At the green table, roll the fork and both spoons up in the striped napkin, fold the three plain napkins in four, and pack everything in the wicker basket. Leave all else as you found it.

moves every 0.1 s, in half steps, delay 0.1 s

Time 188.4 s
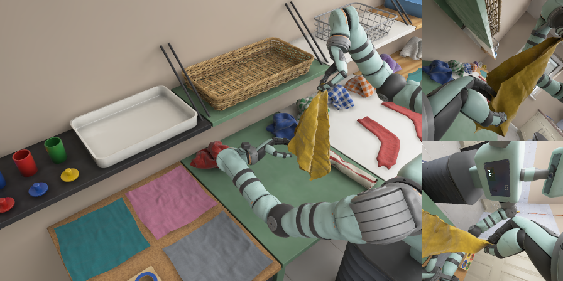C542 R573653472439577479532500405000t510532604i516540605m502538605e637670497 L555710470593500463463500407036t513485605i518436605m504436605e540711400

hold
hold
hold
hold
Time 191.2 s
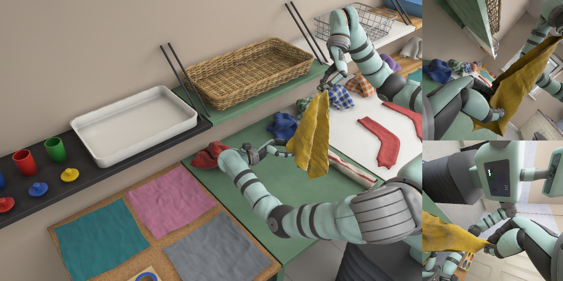C542 R573653472439577479532500405000t510532604i516540605m502538605e637670497 L556711470593500463463500407016t513476605i518448606m504447605e541712400

Lt500495500i500506500m500505500
Lt500495500i500506500m500505500
Lt500495500i500506500m500505500
Lt500495500i500506499m500505500
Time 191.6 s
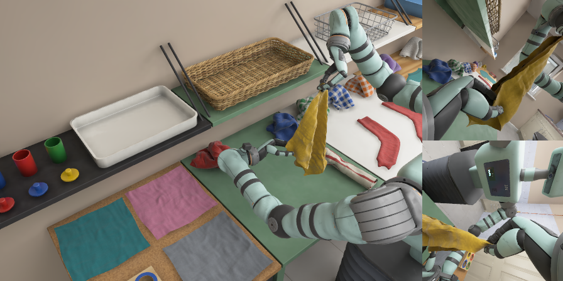C542 R573653472439577479532500405000t510532604i516540605m502538605e637670497 L556711470593500463463500407004t513471605i518454606m504453605e541712400

Lt500495500i500507499m500505500
Lt500495500i500506498m500505500
Lt500494500m500505500
Lm500505500
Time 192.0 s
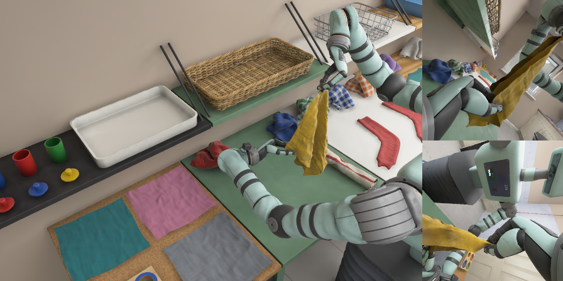C542 R573653472439577479532500405000t510532604i516540605m502538605e637670497 L556711470593500463463500407000t512469606i518460605m504458606e541712400

Lt501490497i499505498m500503498
Lt502484494i499508496m500505497
Lt502480492i498511495m500506496
hold
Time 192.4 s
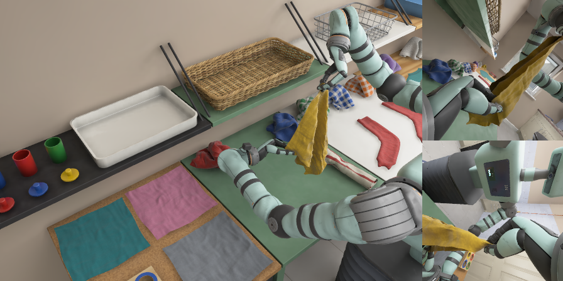C542 R573653472439577479532500405000t510532604i516540605m502538605e637670497 L556711470593500463463500407000t512468606i519462604m503460605e541712400

Li497509496
hold
R504496497500504500500
R504498497499510497500 L500496496501498503500i496507496
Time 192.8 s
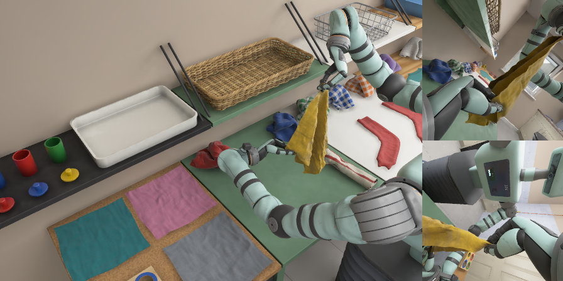C542 R573653472439577480532500405000t510532604i516540605m502538605e637670497 L556711470593500463463500407000t513468605i521463604m502461605e541712400

R504498500499516493500 L496496494502494505500t502481493
R506498501500522491500 L495494493501492507500
R506500501499528488500 L494492490501490507500
R506500501497532488500 L494492490503490508500
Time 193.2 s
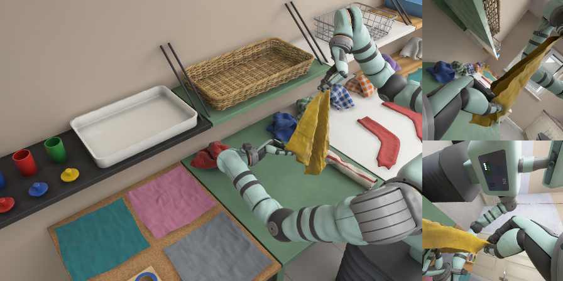C542 R574653473441580488518498402000t510533605i516540605m502538605e638671498 L554710469594504467467499406000t512467605i520463604m502461605e540713398

R506500501499532488500 L493492492503490508500
R505502503499532488500 L491492491502488510500
R505502503497532488500 L491490491502488510500
R506502501497532488500 L492488489503490508500
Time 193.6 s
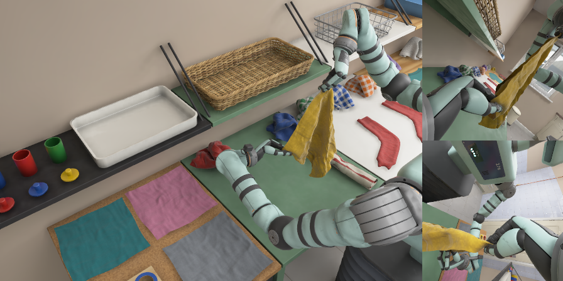C542 R575654474449586502489496401000t511532605i516540605m502538605e643671500 L552709467596512476476499403000t512467605i520463604m503461604e540716392

R505502503499532488500 L492488489503490508500
R505504503499532488500 L492488489502488510500
R505504503497532488500e511496505 L491488491502488510500
R505504503497532488500 L491488491503490508500
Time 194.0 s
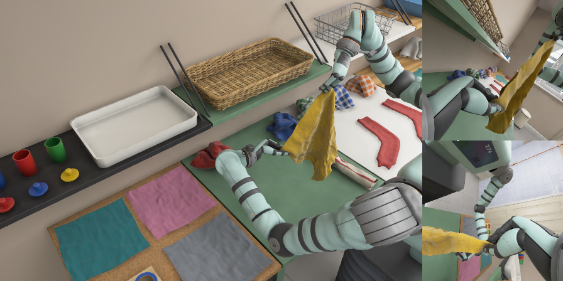C542 R576656475458590511467496406000t511532605i516541605m502538605e645670501 L550708466597519484484499401000t512467605i520463604m503462604e540718389

R505504503500532487500 L491488491503490508500
R507504503499532488500 L492488489502488510500
R507506503497532492500 L492488489500488509500
R506506505495534493500e512502503 L492486489499488511500
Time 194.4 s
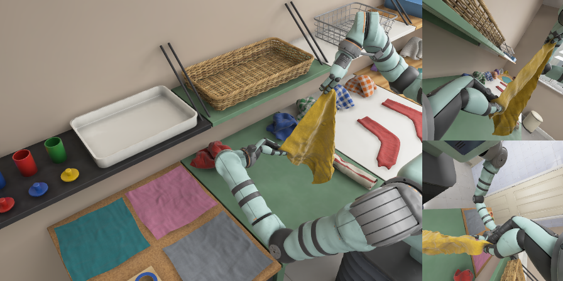C542 R577657477470594519445499417000t511532605i516541605m502538605e648667503 L548706464596526493493500400000t512467605i520463604m503462604e540719386

R506508505494534495500 L491484491498488513500
R505510507495534497500 L490484489498488513500e499504493
R507510508495534497500 L490482489498486513500e500504491
R507510508495534497500 L490480489498486513500
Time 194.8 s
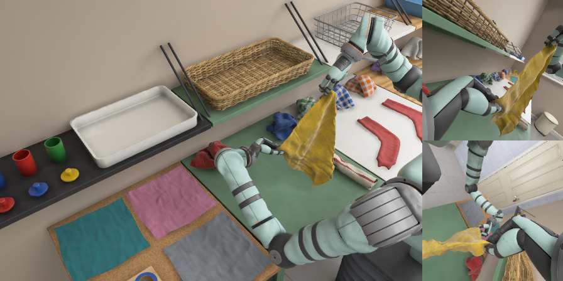C542 R578660478479595521425498434000t511532605i516541605m502538605e652667504 L545703463594534502502498400000t512467605i520463604m503462604e539720382

R507512508495534497500 L490478489499488511500
R507514508495534497500 L490478489499488511500m501503499
R505514509495534497500 L490478489498486513500
R505514509495534497500 L492478489498486513500
